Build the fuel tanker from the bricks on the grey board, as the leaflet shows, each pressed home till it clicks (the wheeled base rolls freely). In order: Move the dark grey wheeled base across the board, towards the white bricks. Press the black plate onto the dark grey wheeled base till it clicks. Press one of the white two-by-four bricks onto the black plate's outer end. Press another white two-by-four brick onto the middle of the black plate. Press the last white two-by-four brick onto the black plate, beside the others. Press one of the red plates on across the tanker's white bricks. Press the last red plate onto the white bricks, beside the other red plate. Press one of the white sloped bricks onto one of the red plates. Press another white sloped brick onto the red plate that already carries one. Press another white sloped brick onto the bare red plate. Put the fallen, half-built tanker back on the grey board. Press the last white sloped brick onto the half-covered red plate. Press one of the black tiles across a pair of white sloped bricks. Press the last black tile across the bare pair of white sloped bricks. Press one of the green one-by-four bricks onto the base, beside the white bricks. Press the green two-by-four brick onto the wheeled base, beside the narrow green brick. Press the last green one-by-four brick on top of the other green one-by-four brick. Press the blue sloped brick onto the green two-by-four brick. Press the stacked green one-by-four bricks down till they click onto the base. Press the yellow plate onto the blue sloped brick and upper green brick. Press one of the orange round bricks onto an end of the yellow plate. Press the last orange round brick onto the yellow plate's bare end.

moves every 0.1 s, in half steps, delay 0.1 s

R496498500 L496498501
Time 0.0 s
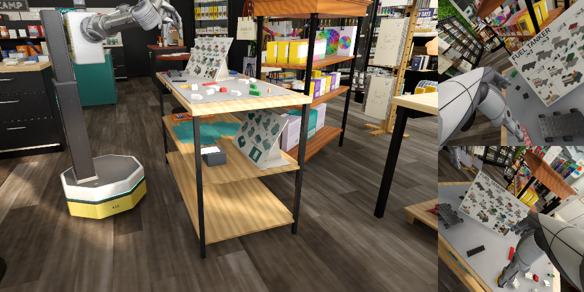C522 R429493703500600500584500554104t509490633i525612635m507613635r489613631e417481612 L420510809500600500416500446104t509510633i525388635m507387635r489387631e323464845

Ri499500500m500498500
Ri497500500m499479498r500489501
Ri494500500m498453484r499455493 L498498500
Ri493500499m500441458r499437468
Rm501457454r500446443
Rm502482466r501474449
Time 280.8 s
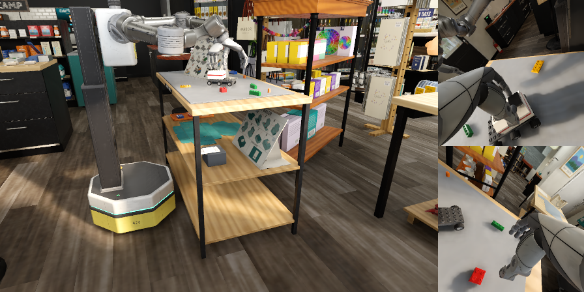C522 R522544633500600500595500530081t511502634i525600636m506600635r489600631e453507548 L493553692500600499537501593013t516469623i518428624m507451568r489453560e441483771

Lt500491498
Lt500491498
L496502501t500491498
Lt500491497
L497506501t501485495i502515494m500500501r500501501
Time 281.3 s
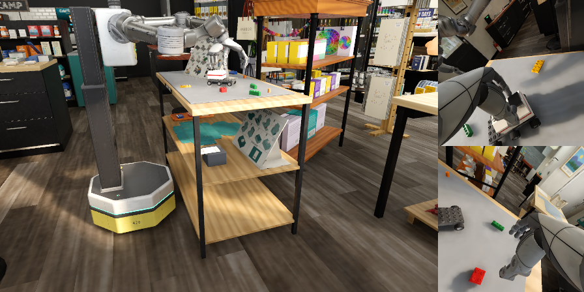C522 R522544633500600500595500530081t511502634i525600636m506600635r489600631e453507548 L493553692501600499537501593013t516469623i518429624m507451568r489453560e442483771

L497510501t502477492i504522490e505504491
L496516501t502476491i504523489
L496518501t502475490
L497520503t502477492i502522490
L497526503t502476492
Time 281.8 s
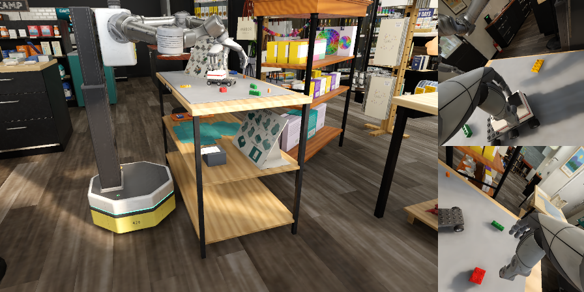C522 R521544633500600500595500530081t511502634i525600636m506600635r489600631e453507548 L493555692501600499537501593013t516469622i518429623m507451569r489454561e442483770

L497526503t503475491i504522490m500500499r500500499
L497526503t502474491i504523490
Lt503474491
Lt503474491
Lt503474491i504522490
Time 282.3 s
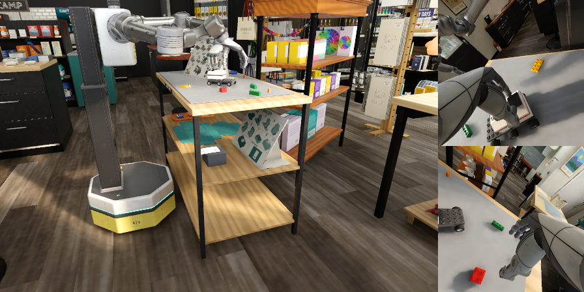C522 R521544633500600500595500530081t511502634i525600636m506600635r489600631e453507548 L493555692501600498537501593014t516470622i518429622m507451568r489454560e442484770

Lt503474491
L497520503t503474491
L497512501t502475492i504521491
L497506501t501488497i502511497
L496500501t500500499i500501500
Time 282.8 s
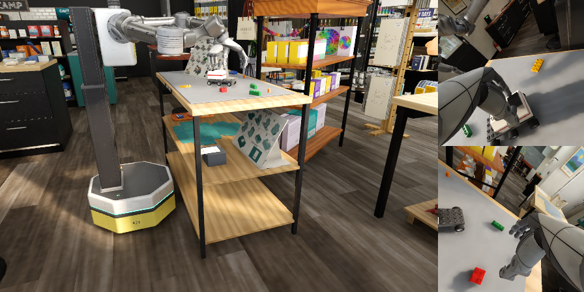C522 R522544633500600500595500530081t511502634i525600636m506600635r489600631e453507548 L493555692501600499537501593014t516470622i518429622m507451568r489454560e442484770

L495498503t500501500i500499500
L496496501t500502500
L496496501i500498500
Lt499503500i499498500m500500501r500500501
Lt499504500i499496501m500501506r500502505
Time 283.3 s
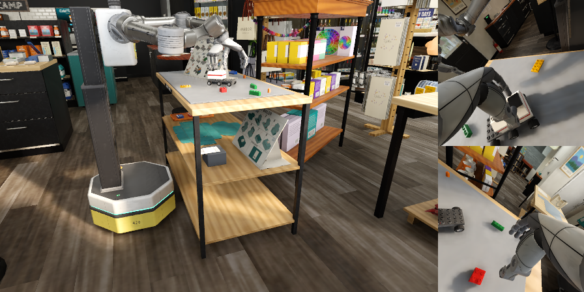C522 R522544633500600500595500530081t511502634i525600636m506600635r489600631e453507548 L493554692500600499537501593016t516472622i518428623m507451568r489454560e442483771

L497496501r500503507
Lm500500506r500503507
Lt500500499m500500506r500501506
L494492505t500502500i500497500m500500506
L491480508m500501504r500499503
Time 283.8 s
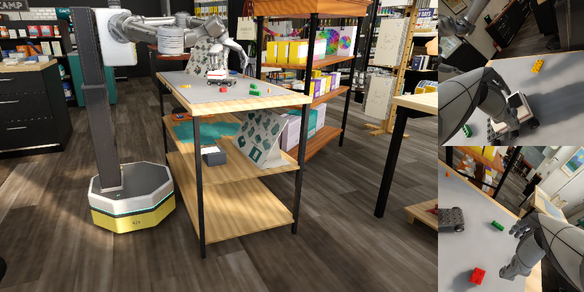C522 R522544633500600500595500530081t511502634i525600636m506600635r489600631e453507548 L493554692500600499537501593021t515475622i517424624m507452577r489457569e442483771

L483478520500498500500e490486518
L472484535500492500500m500500501e480484538
L458494554500486500500e464480560
L447500567500482500500e451480575
L437504579500478500500e440480582
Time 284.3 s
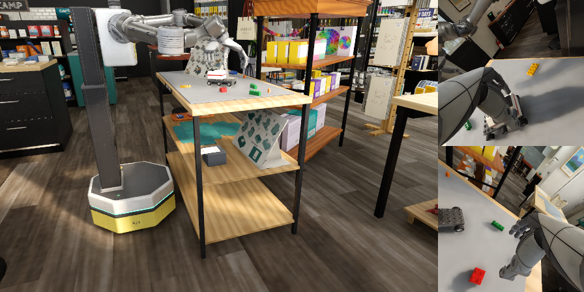C522 R522544633500600500595500530081t511502634i525600636m506600635r489600631e453507548 L487551699501600499532500595024t515477622i517421624m507453580r489456571e436478780

L430504587499476502500e426480588
L424506593499478502500e415484588
L423506597500478500500e409484582
L423506597500478500500e402486576
L423506597499478502500e396488570
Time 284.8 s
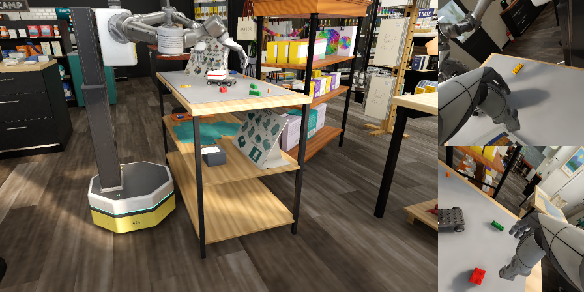C522 R522544633500600500595500530081t511502634i525600636m506600635r489600631e453507548 L467552725501600499509500600024t515477622i517421624m507453580r489456571e415472803

L423506597499478502500e393490560
L425508598501478503500e389490553
L425506598501478503500e385494545
L423506597499478502500e382492536
L423506597500478500500e378490526
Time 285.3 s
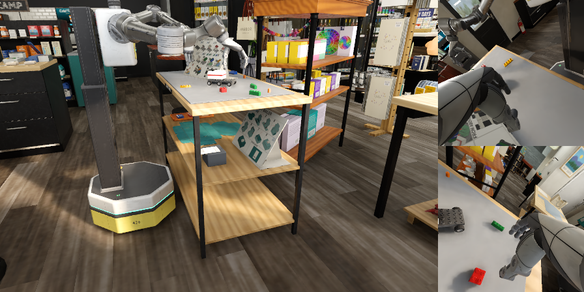C522 R522544633500600500595500530081t511502634i525600636m506600635r489600631e453507548 L447554751501600499488501599024t515477622i517421624m507453580r489456571e383469820

L423506597502478501500e384492515
L425506598501478503500
L425506596501478503500
L427508596501478503500
L427508598501478503500
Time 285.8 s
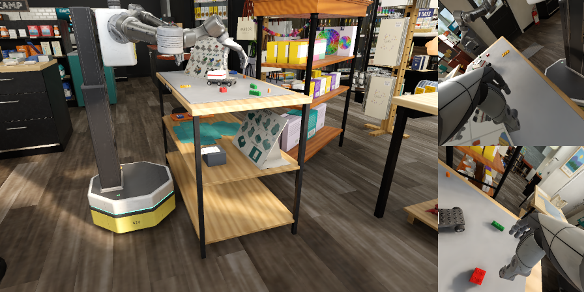C522 R522544633500600500595500530081t511502634i525600636m506600635r489600631e453507548 L427556777501600499467501595024t515477622i517421624m507453580r489456571e350466824

L436506603502478501500
L451506608502478501500
L483508612501478503500
L521510612501476503500
L558508602501476503500
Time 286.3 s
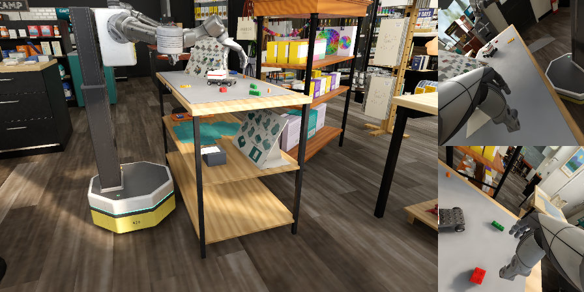C522 R521544633500600500595500530081t511502634i525600636m506600635r489600631e453507548 L415558806501600499448501585024t515477622i517421624m507453580r489456571e330464820

L583506587502478501500e580514519
L595506577502478501500e591518518
L601504572503478499500e594522515
L600506570503478499500
L600504568503476499500
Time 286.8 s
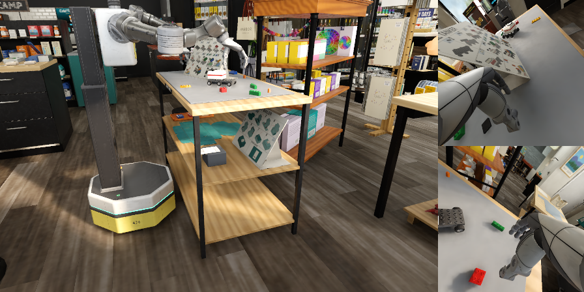C522 R522544633500600500595500530081t511502634i525600636m506600635r489600631e453507548 L438561829500600499431501573024t515477622i517421624m507453580r489456571e349468824

L594504561503476499500
L585504556503478499500e587526496
L573504547503478499500
L562504537503476499500
L543510524503480499500
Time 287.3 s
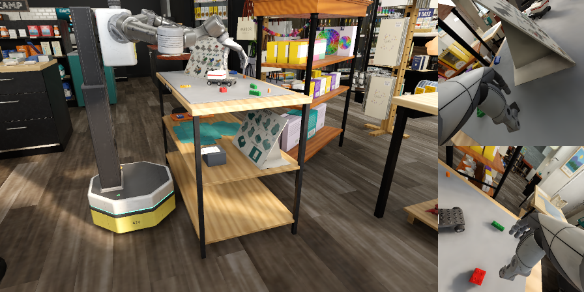C522 R522544633500600500595500530081t511502634i525600636m506600635r489600631e453507548 L459563845500600499417500557024t515477622i517421624m507453580r489456571e370475824

L524518512503484499500
L511516504503490499500
hold
hold
hold
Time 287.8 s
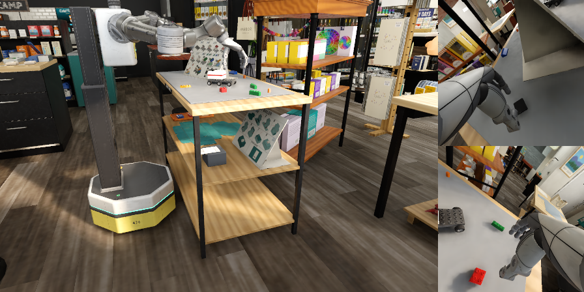C522 R522544633500600500595500530081t511502634i525600636m506600635r489600631e453507548 L464566848500600500412500548024t515477622i517421624m507453580r489456571e375478824

L499498497
hold
L499498497
L499498496
L500498494
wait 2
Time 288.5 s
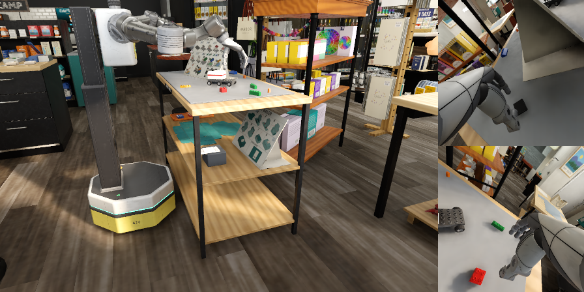C522 R522544633500600500595500530081t511502634i525600636m506600635r489600631e453507548 L464566847500600500412500548024t515477622i517421624m507453580r489456571e375478824

L498500499
L496508499
L496518499
L496526501
L497530501498500499500
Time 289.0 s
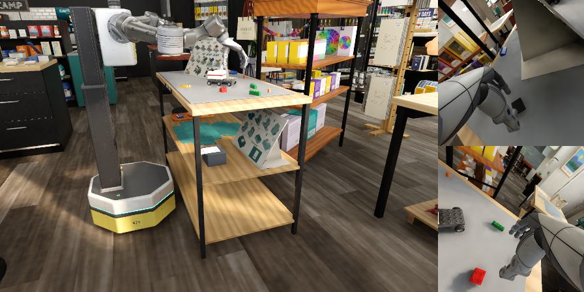C522 R522544633500600500595500530081t511502634i525600636m506600635r489600631e453507548 L464569847500600500412500548024t515477622i517421624m507453580r489456571e375479824

L498528499e508532501
L499520497t500498500i500502500e504528501
L496510499t501495500i500505500e503514499
L499502497t502491500i501508500e505506497
Lt502489500i501510500e505504497
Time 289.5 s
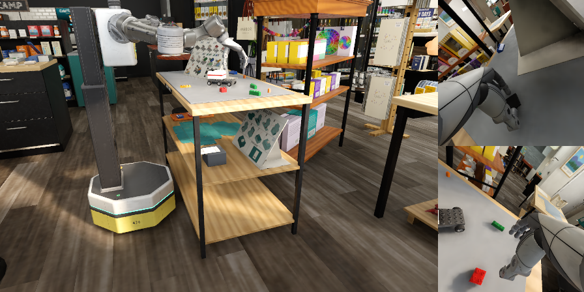C522 R522544633500600500595500530081t511502634i525600636m506600635r489600631e453507548 L464575848500600499412500548019t516474622i517425624m507453580r489456571e376485824

Lt500499500i500502500
Lt500496499i500505499m500500498r500500498
Lt500493498i501507497m500500496r500500497
Lt500493498r500500497
Li501507497m500500497r500500497
Lt501492498i502508497m500500497r500500497
